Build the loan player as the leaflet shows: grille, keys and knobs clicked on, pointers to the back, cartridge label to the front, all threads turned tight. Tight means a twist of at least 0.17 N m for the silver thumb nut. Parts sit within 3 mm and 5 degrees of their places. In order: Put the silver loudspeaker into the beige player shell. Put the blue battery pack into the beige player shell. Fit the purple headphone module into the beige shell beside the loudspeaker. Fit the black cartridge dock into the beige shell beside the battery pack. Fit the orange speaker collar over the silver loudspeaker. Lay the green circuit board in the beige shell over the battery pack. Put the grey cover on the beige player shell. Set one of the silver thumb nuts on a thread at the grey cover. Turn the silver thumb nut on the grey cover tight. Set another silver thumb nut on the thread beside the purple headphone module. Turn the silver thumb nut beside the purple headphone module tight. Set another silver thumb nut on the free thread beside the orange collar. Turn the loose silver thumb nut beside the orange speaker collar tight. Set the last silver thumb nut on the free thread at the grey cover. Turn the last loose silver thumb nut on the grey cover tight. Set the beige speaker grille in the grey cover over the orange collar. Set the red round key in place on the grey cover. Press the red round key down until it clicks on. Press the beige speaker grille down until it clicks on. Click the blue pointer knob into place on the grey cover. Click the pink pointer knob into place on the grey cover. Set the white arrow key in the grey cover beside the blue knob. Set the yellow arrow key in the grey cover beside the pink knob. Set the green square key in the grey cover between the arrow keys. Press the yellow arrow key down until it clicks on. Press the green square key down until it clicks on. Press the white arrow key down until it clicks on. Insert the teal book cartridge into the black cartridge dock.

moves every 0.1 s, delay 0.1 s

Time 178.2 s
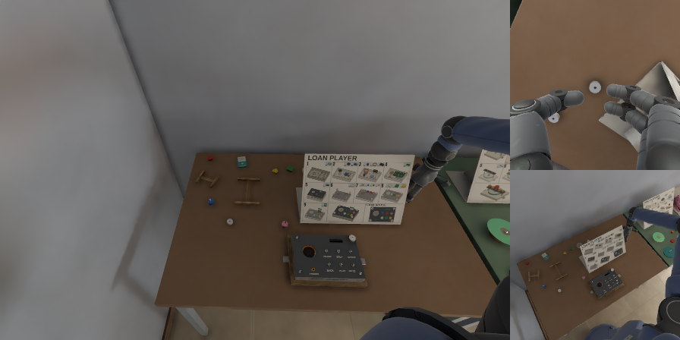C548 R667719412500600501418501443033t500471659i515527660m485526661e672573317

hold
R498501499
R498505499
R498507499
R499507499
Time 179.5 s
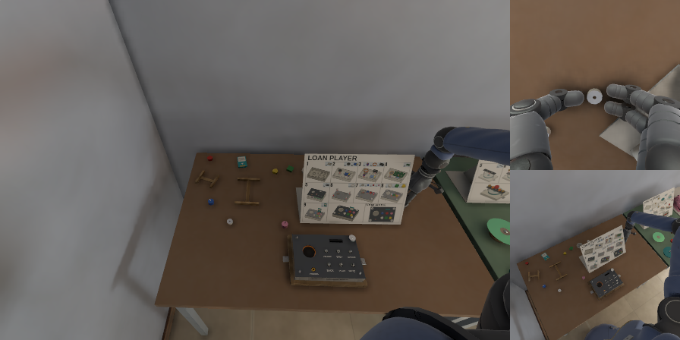C548 R667730412500600501418501443033t500471659i515527660m485526661e669578321

hold
Rt500507500i500495499m500494499
hold
Ri500495500
Rt500503500i500495500m500495500
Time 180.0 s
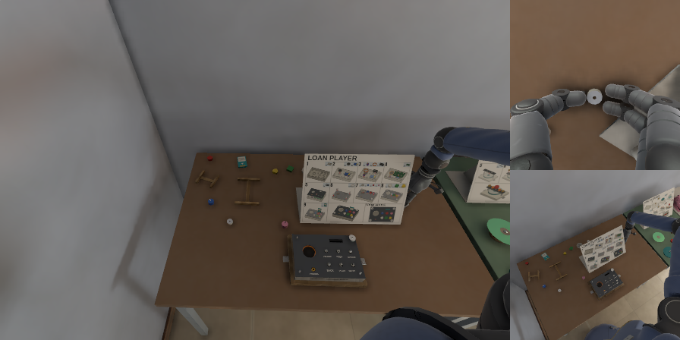C548 R667730412500600501418501443025t500476659i515524660m485523660e669578321

Ri500495500m500495500
Rt500502500i500495500m500495500
Rt500503500i500495500m500495500
Rt500499500i500495500m500500499
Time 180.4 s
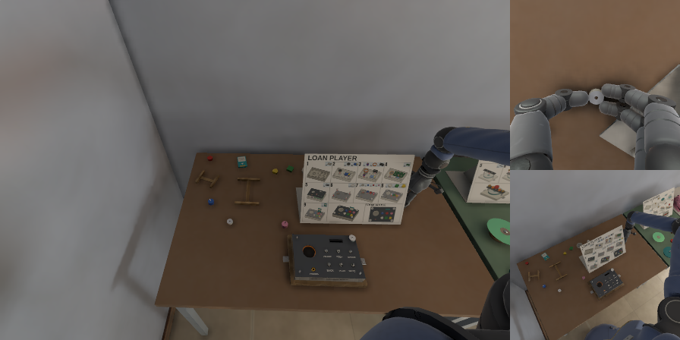C548 R667730412500600501418501443017t500479659i515519660m485518660e669578321

Rt500500499i500500499m500499499
Rt500503498i500499499m500498499
Rt500505498m500497499
Rt500502499m500498500
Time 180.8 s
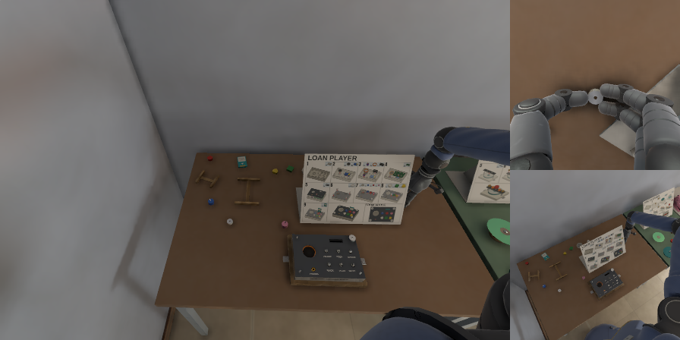C548 R667730412500600501418501443015t500479659i515517660m485517660e669578321

Rt500502499m500497499
R499495499i500498499
R499493499t500503499
R500490499t500504499i500497499m500496498
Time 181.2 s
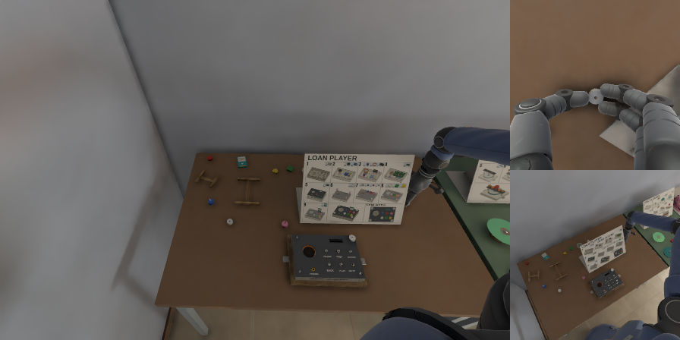C548 R667730412500600501418501443014t500480658i515517660m485516660e669578320

R500488498e499496503
R499484498m500495498
R498486499i500497499
R499492499
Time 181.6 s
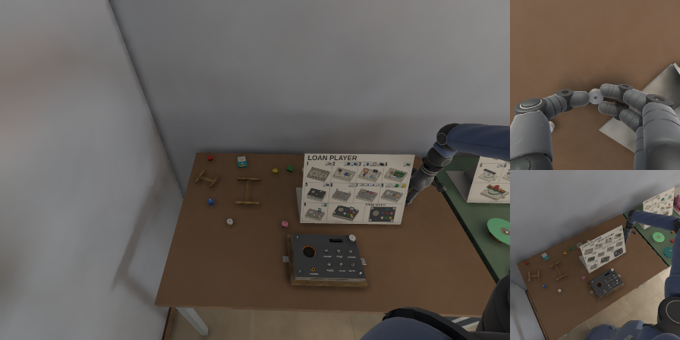C548 R667725412500600501418501443014t500480658i515516660m485516660e670575319

hold
hold
hold
R502496494500497500500
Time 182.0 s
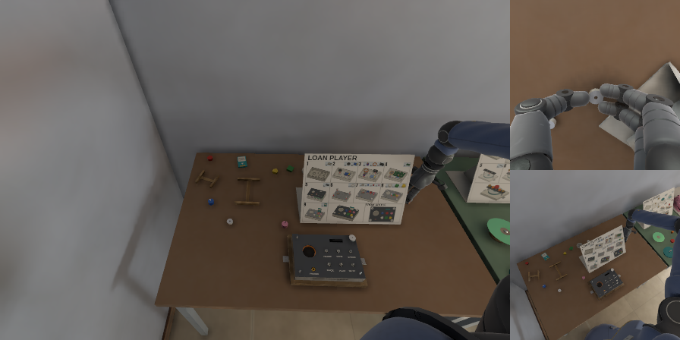C548 R667723412500600501418501443013t500480658i515516660m485516660e670574319

R506494487500492500500
R510491474500485500500
R508488462500478501500m500495497
R499486450501471501500t500504498i500496498m500494497
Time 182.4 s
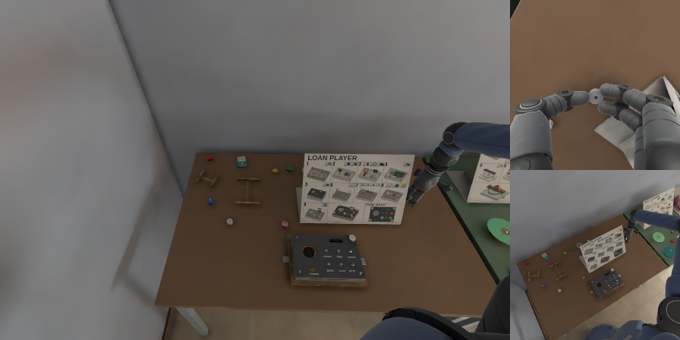C548 R670722406501600501425501434013t500480658i515516660m485516660e674572314

R485485444500466501500t500505498
R471486444500464500500
R460488449500464500500
R453491454499464501500
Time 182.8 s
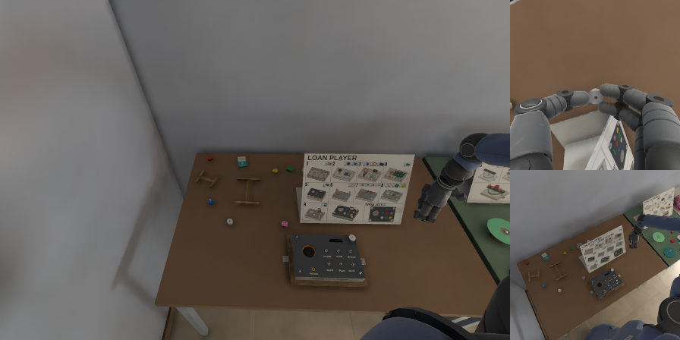C548 R664716386500600502463502407013t500480658i515516660m485516660e683564297

R449492458499464501500
R446493461499463501500
R445493463499464501500
R443494465499464501500
